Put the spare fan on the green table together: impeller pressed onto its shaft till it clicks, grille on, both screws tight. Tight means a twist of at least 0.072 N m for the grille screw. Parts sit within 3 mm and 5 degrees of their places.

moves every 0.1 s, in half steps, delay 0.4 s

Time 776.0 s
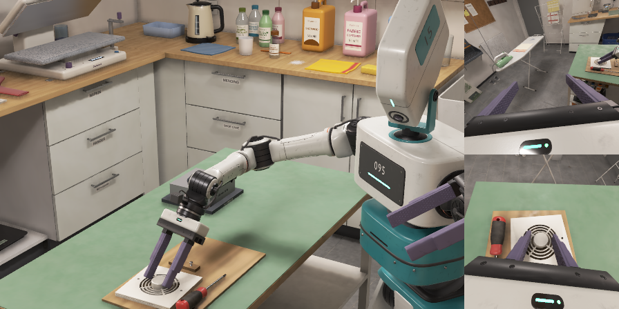C522 R449745649458577452425500566056e514698747 L567647522412546494498509600128e655685540

R500500500500500500490
R500500500500500500490
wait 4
R500480500
R500458502
R501432510500504500500
R502420524500510500500
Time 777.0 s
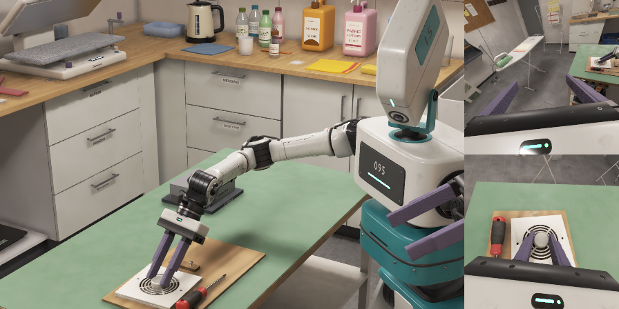C522 R449745649458577452425500566038e514698747 L567647522412546494498509600128e655685540

R505424552500518500500
R508442578500524500500
R509466594498530500500
R510486602500534500500
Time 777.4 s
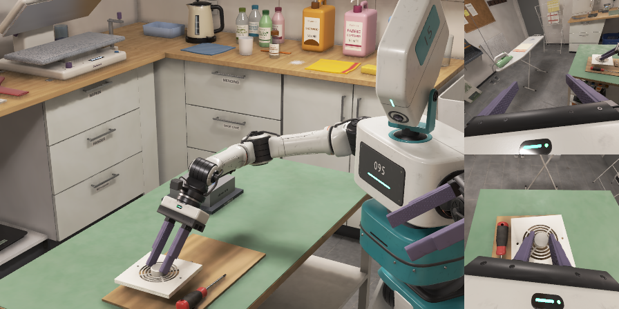C522 R449732652456577454427500569038e513693749 L567647522412546494498509600128e655685540

R510498605500534500500
R512500605500534500500
R512502605502534498500
R512500605502536498500
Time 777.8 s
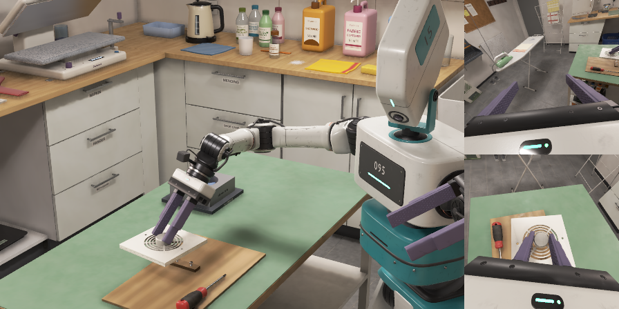C522 R451724672446576464445500583038e518689762 L567647522411546494498509600128e655685540

R513502607500536500500
R513502607500534500500e545478550
R515500607500534500500
R514498605500536500500
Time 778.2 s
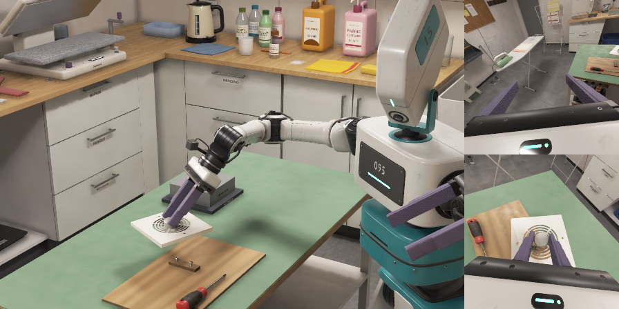C522 R454724695439577480469500595038e527687775 L567647522411546494498509600128e655685540

R515500607502536498500
R515500607502534498500
R517500607500534500500
R516500605500536500500
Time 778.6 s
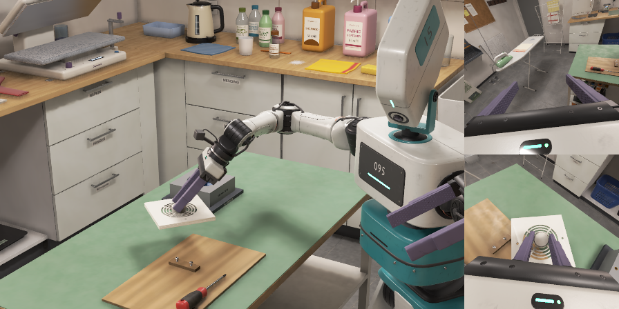C522 R457724719435576496495501600038e538683786 L567647522411546494498509600128e655685540

R516498605502536500500
R517500607502534500500
R517500607500534500500
R518500605500536500500
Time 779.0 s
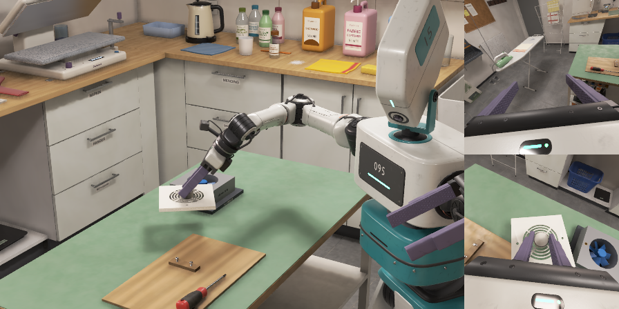C522 R460724743437577514522501598038e548679793 L567647522411546494498509600128e655685540

R518500605500536500500
R518502605500534500500
R518506601500532498500
R517512589502530500500
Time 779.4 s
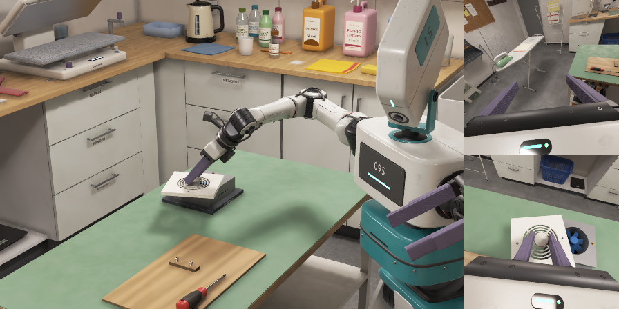C522 R464724767443577530548501588038e558675798 L567647522411546494498509600128e655685540

R512522557502520500500
R505526526500508500500
R503518508
hold
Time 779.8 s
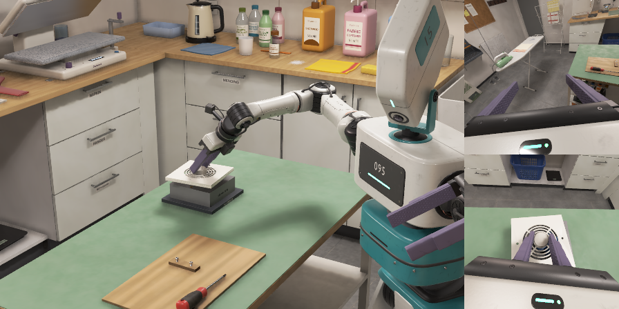C522 R468725789453577543568500573038e564672799 L567647522411546494498509600128e655685540

hold
hold
hold
hold
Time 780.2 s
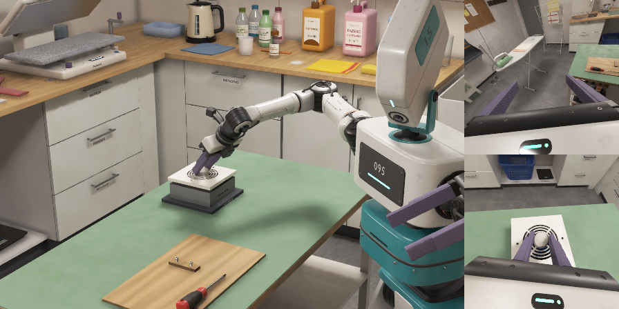C522 R469729793455577545571500571038e565672800 L567647522412546494498509600128e655685540

R498498498
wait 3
R500506500
R500514500
R500516500
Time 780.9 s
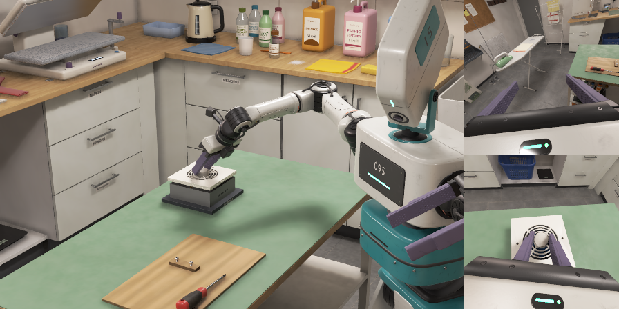C522 R469729792455577545570500571038e564672800 L567647522412546494498509600128e655685540

R500512500
R500510500
R500510500
R500506500
hold
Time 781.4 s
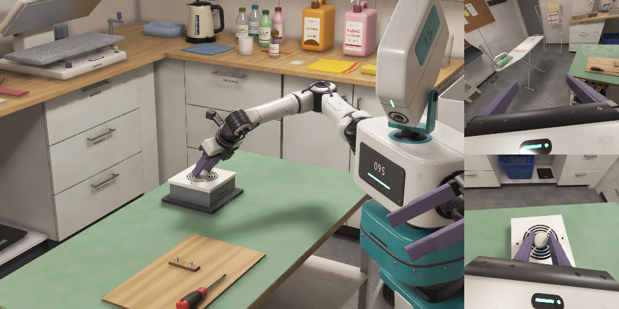C522 R469732792455577545571500571038e564672799 L567647522412546494498509600128e655685540

hold
hold
hold
R500504500500502500518
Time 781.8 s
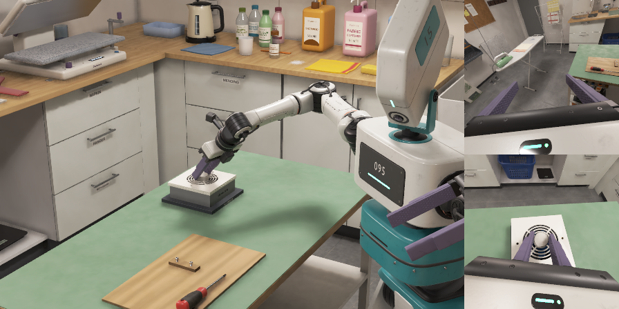C522 R468733792455577545570500571038e564672799 L567647522412546494498509600128e655685540

hold
R500504500500500500500
hold
hold
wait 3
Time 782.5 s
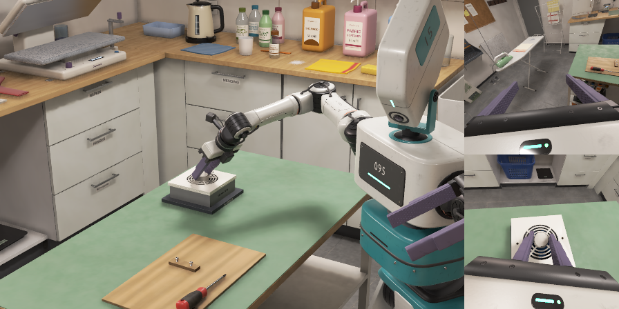C522 R468734792455577545571500571056e563672799 L567648522412546494498509600128e655685540

hold
hold
R500498502
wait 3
R500482498
R501464490500500498466
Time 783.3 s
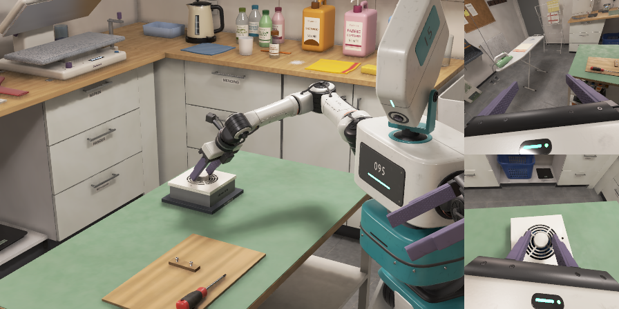C522 R468734793455577545571500571056e564672799 L567647522412546494498509600128e655685540

R500462460497494492500
R499468428498486484500
R499484410502476476500
R498496400505466471500
R498502398505460469500
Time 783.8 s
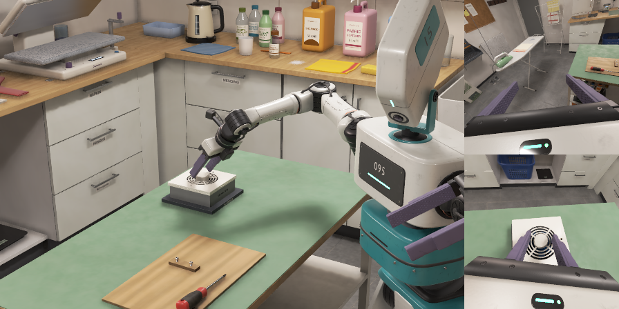C522 R469729791456578545570499571056e562673799 L567647522412546494498509600128e655685540

R498502398505458469500e430522461
R498502398505458471500e431516457
R500504398503458474500e433512450
R500504398501456474500
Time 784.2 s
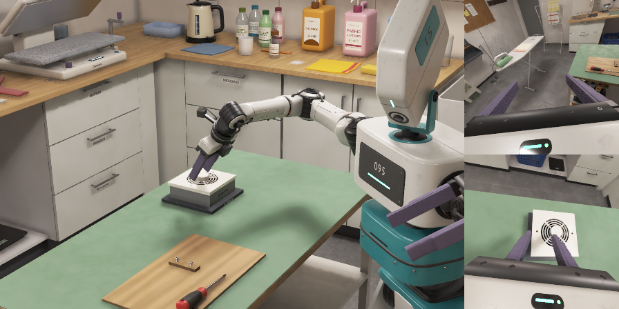C522 R468725770462585538552486584037e548680793 L567647522412546494498509600128e655685540

R500502398499456474500
R500502396500456476500
R500502396498454476500e450490443
R498502398498454478500e456472446
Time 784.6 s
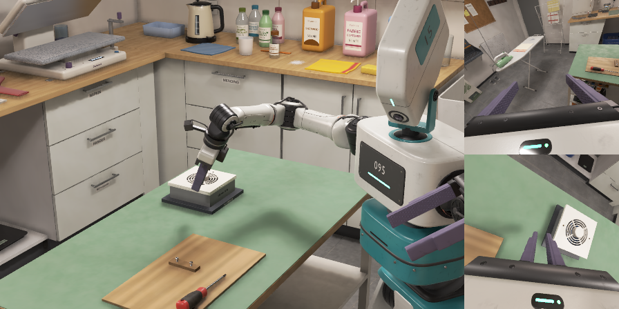C522 R468726747471591529518475595022e533683782 L567648522412546494498509600128e655685540

R498502398496454478500e458468442
R500502398494452480500e462478439
R500500398492452483500e463488435
R500502396492452483500
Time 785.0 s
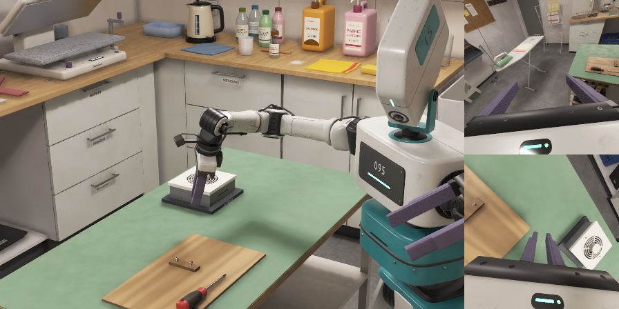C522 R468726724480596520479476595022e521681769 L567647522412546494498509600128e655685540

R500504398492452483500
R500512400490452485500
R501526407489454487500
R501546430491466491500
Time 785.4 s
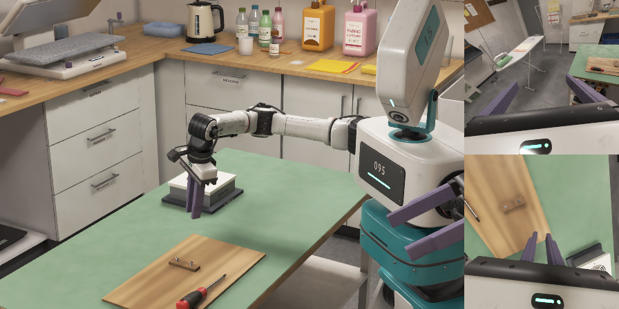C522 R468727701489599511443485581022e513677753 L567647522412546494498509600128e655685540

R499558454494480497500
R498554476496490498500
R499542494
R500522500
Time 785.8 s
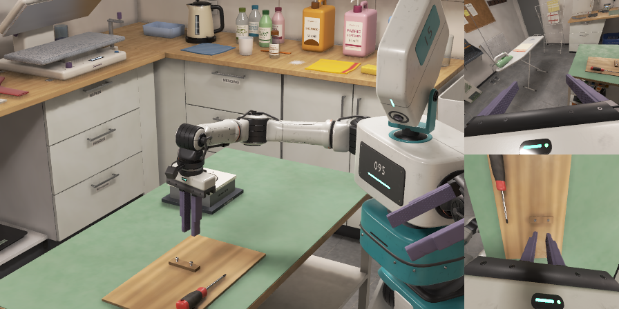C522 R469731680499600502417498556022e509680739 L567647522412546494498509600128e655685540

hold
R500500500
hold
hold
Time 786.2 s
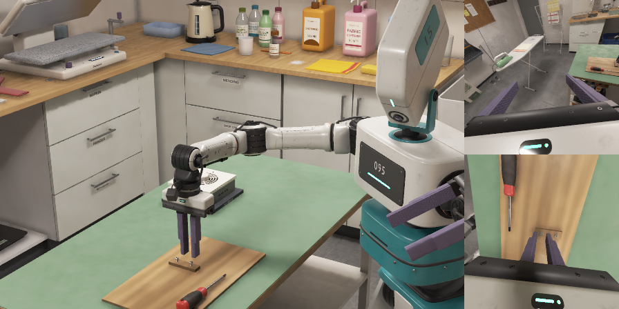C522 R469742675501600500414500550022e509684738 L567647522412546494498509600128e655685540

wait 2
R500510500
R502520500
R502522500
R500518502
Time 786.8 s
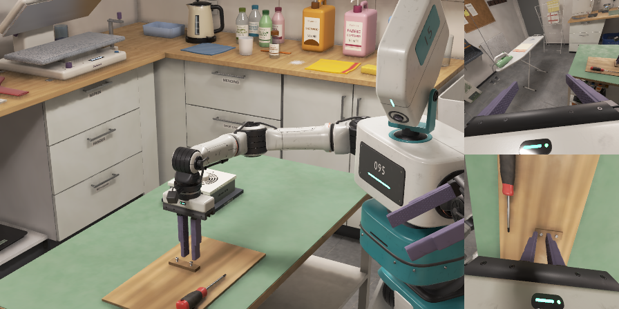C522 R468742675500600500414500551022e509684738 L567647522412546494498509600128e655685540

R500512500
R500504500
hold
R500500500500500500478
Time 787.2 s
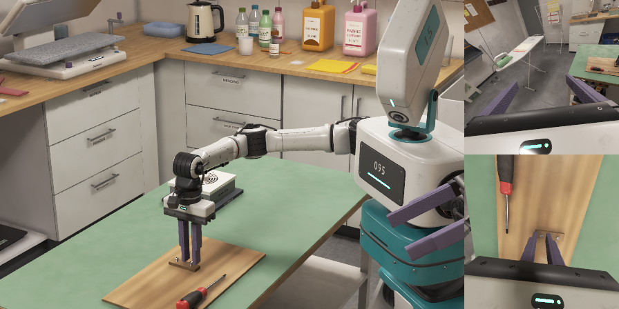C522 R469746675500600500414500551022e509686738 L567647522412546494498509600128e655685540

hold
hold
hold
hold
hold
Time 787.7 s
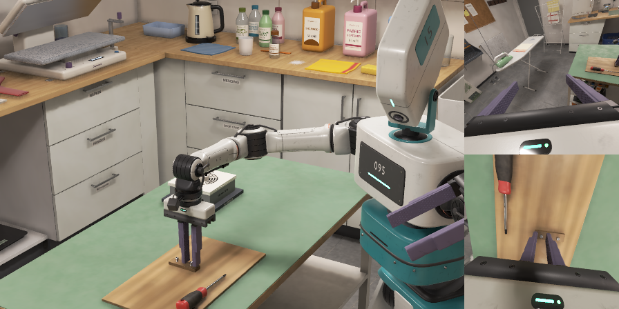C522 R469747675500600500414500551022e509686738 L567647522412546494498509600128e655685540

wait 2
R500480500
R500456502
R499430510500492500500
R498416522500482500500
R498416544500466500500
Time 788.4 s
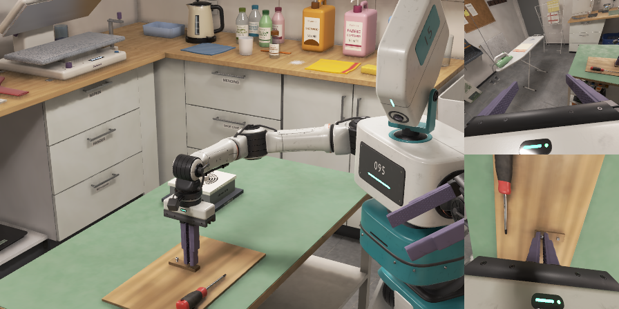C522 R469746675500600500414500551008e509686738 L567647522412546494498509600128e655685540

R496428565500452500500e511456545
R494450583500448500500e518460563
R496472597502446498500
R494490603502446498500
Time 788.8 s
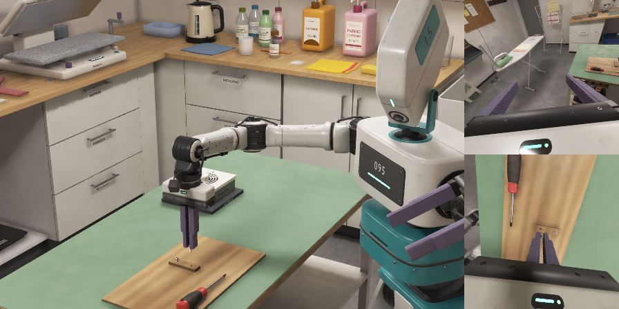C522 R468730679500600500409500542008e509678742 L567647522412546494498509600128e655685540

R492496601500446500500
R494500603500446500500
R494500603502444500500
R494500603502444500500
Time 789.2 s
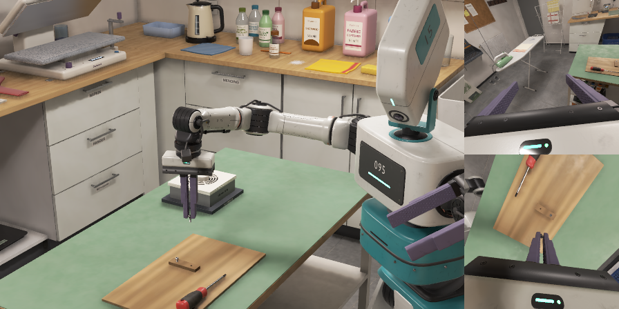C522 R467721698500600500400500502008e514673756 L567648522411546494498509600128e655685540

R494500603502446500500
R494500603500446500500
R494502603500446500500
R494502603502446500500
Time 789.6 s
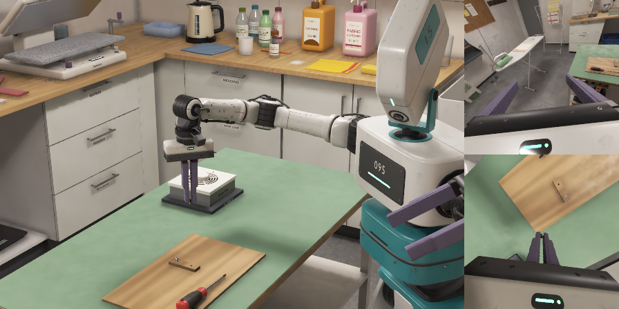C522 R466721721500600500408500461008e522674770 L567647522411546494498509600128e655685540

R494500603502444500500
R492500603502444500500
R492502601500448502500
R494508597500460502500
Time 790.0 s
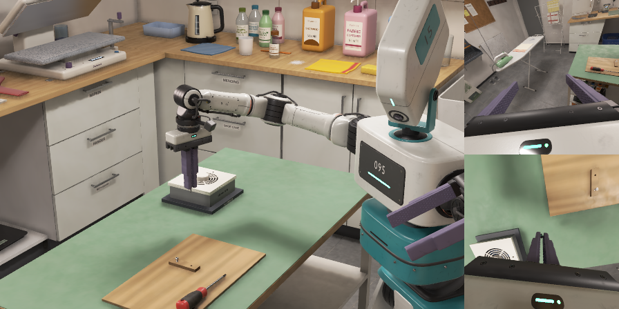C522 R464721744500600499431499427008e529675779 L567647522411546494498509600128e655685540

R494514585502474500500
R497526555502488500500
R498532522
R499520506
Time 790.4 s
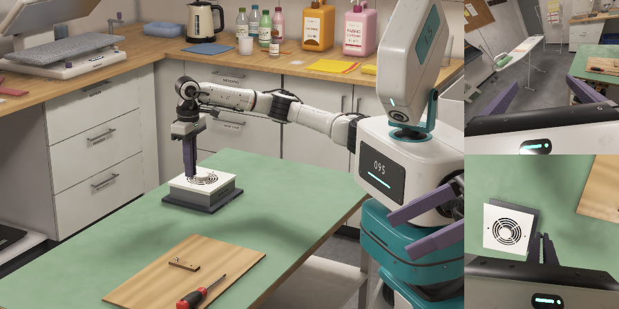C522 R463721767500600499465499406008e534675783 L567647522411546494498509600128e655685540

R500506500
hold
hold
hold
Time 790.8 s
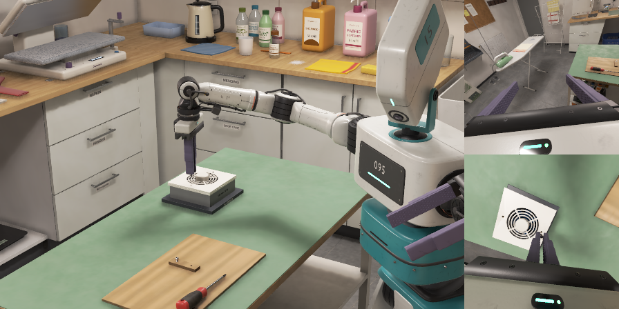C522 R462727777500600500473500404008e535676784 L567647522411546494498509600128e655685540

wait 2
R500502500
R500508500
R500510500
R500510500
R500512500
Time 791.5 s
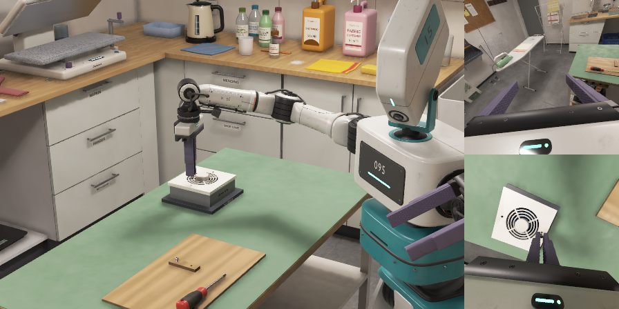C522 R462727777500600500473500404008e535676785 L567647522412546494498509600128e655685540

R498512500
R498512498
R500512498
R500510500
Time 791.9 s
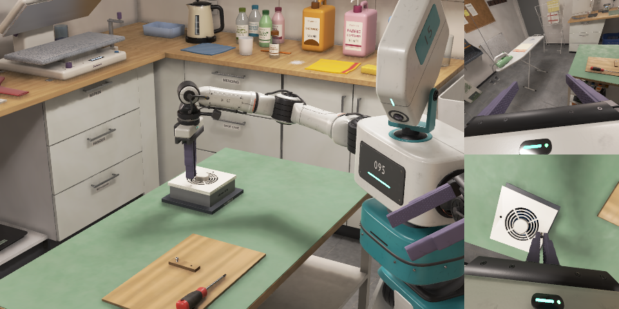C522 R462730777500600500473500404008e536677785 L567647522412546494498509600128e655685540

R500510500
R500512500
R500512500
R500510500
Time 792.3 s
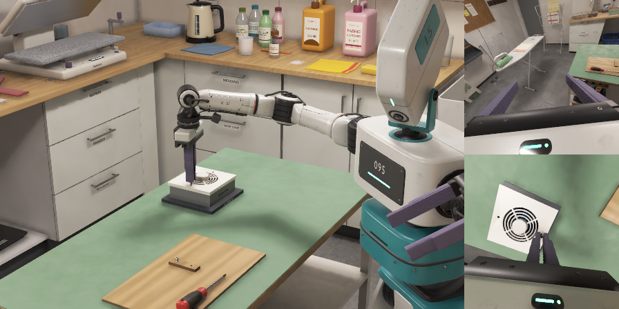C522 R462732777500600500473500404008e536677785 L567647522412546494498509600128e655685540

R500510500
hold
hold
R500502500500548500500
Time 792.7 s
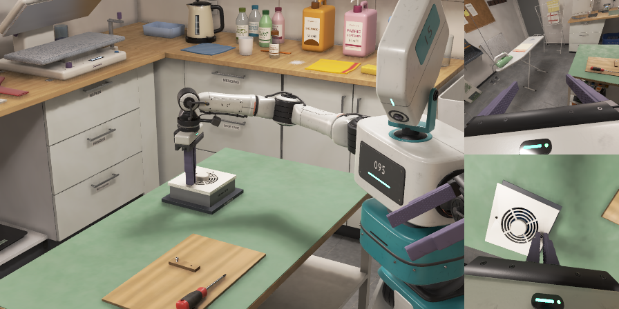C522 R462735777500600500473500404008e536678785 L567647522412546494498509600128e655685540

R500502500500596500500
R500502500500610500500
R500502498500610500500
R500502498500612500500e500494500 Le502500500
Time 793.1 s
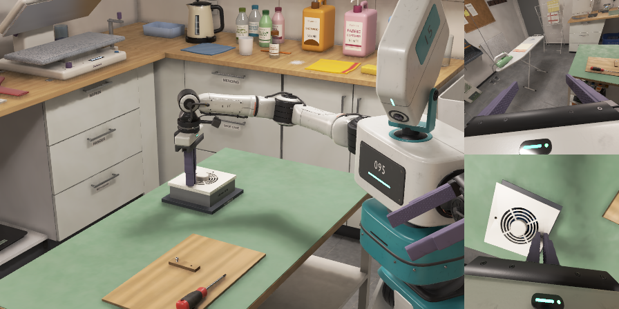C522 R462735777500600500459500409008e536678785 L567647522412546494498509600128e655685540

R500502498500612500500
R500502498500612500500
R500502498498612500500
R498502498498612500500
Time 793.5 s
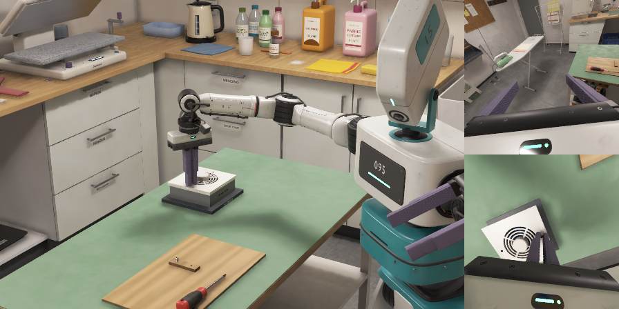C522 R462735778500600500404500471008e536678785 L567647522411546494498509600128e655685540

R498502498500612500500
R498502498500612500500
R498502500500610500500
R498502500500610500500
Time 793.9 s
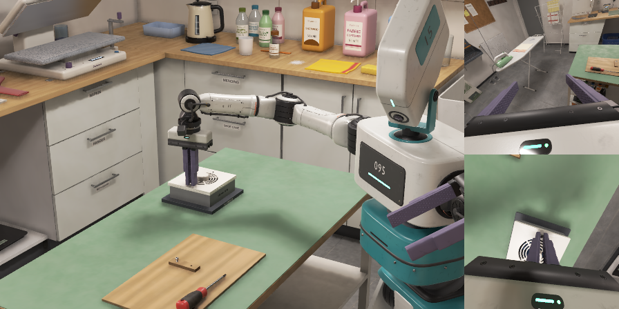C522 R462735778500600500416500554008e536678785 L567647522411546494498509600128e655685540

R496502500500612502500
R496502500500612502500
R496502500500612502500e500496502
R496502500500612500500
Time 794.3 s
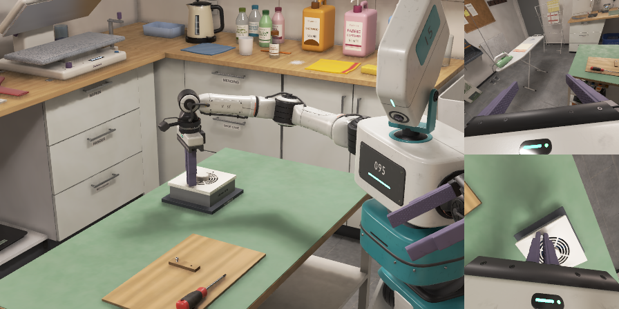C522 R463735777500600500485500599008e536678785 L567647522411546494498509600128e655685540

R496502502500612500500
R498502502500612502500
R498502502502614502500
R498502502500614500500
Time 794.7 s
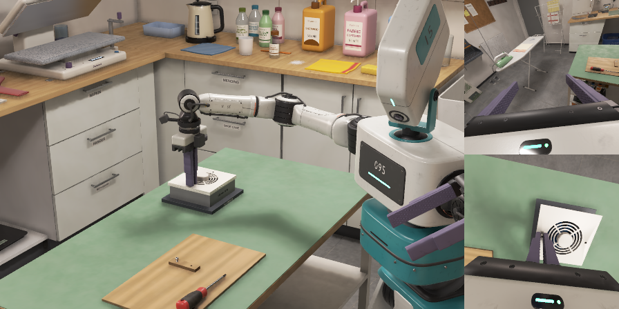C522 R463735777501600500566500576008e536678785 L567647522411546494498509600128e655685540

R498502502500612500500
R498502502500612500500
R498502502500612500500e500494500 Le502500500
R500502502500612500500
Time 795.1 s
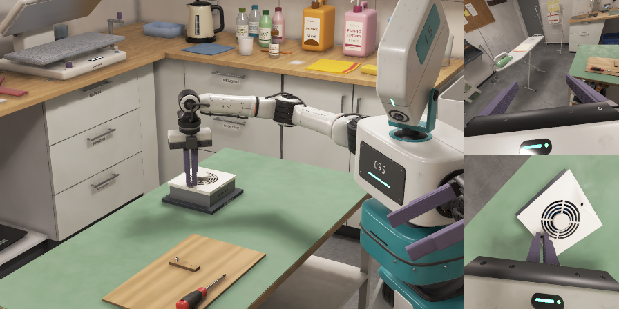C522 R462735777500600500600500499008e536678785 L567648522411546494498509600128e655685540

R500502502500604500510
R500502502500564498506
R500502502500522498500
hold
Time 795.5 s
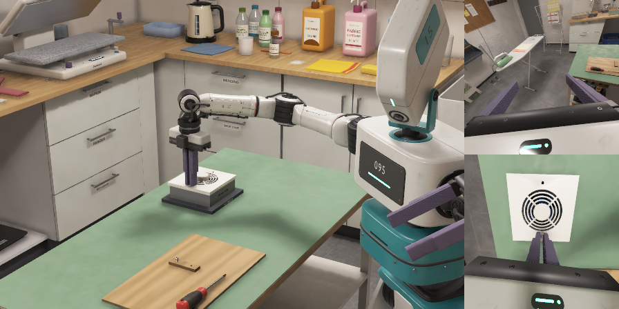C522 R462735777499600500564500424008e537678786 L567648522412546494498509600128e655685540

hold
hold
R500500498500492500500
R500500498500450500500
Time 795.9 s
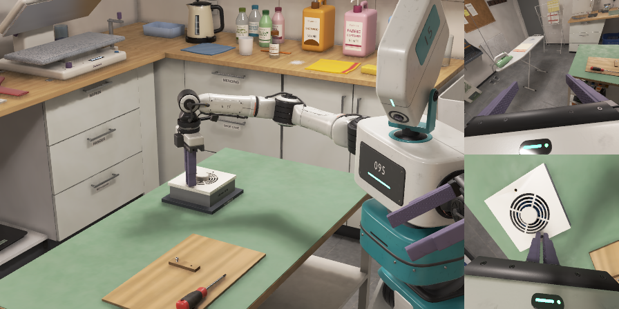C522 R462735777500600500540500408018e536678785 L567647522412546494498509600128e655685540

R500500500500406500500
R500500500500388500500
R500500500500384500500
R500500500500384500500
